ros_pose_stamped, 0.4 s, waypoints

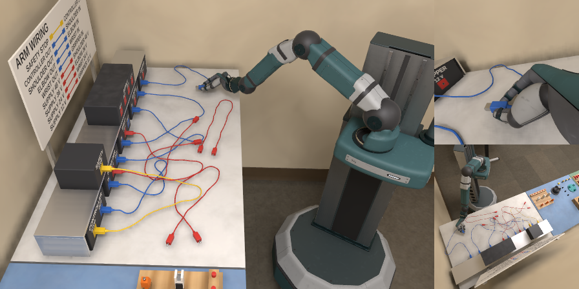R -33 -761 828, 45 -75 -49, -86 -52 0, 3, tips 16 33 124, 16 57 125, 6 44 66. Base. Camera 1221 84 1814, -64 -39 -66, -53 85 1
pose: {position: {x: -0.0325, y: -0.7611, z: 0.8279}, orientation: {x: 0.750, y: -0.424, z: 0.442, w: 0.249}}
gripper: {position: 0.0028}
thumb: {thumb_x: 0.0163, thumb_y: 0.0328, thumb_z: 0.1242}
index: {index_x: 0.0159, index_y: 0.0571, index_z: 0.1255}
middle: {middle_x: 0.0063, middle_y: 0.0441, middle_z: 0.0663}
base: {forward: 0.0000, left: 0.0000, turn_left: 0.000}

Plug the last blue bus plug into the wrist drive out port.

pose: {position: {x: -0.0268, y: -0.7578, z: 0.8553}, orientation: {x: 0.752, y: -0.422, z: 0.442, w: 0.247}}
gripper: {position: 0.0000}
thumb: {thumb_x: 0.0193, thumb_y: 0.0648, thumb_z: 0.1092}
index: {index_x: 0.0219, index_y: 0.0271, index_z: 0.1095}
middle: {middle_x: 0.0063, middle_y: 0.0443, middle_z: 0.0638}
base: {forward: -0.0003, left: 0.0000, turn_left: 0.000}
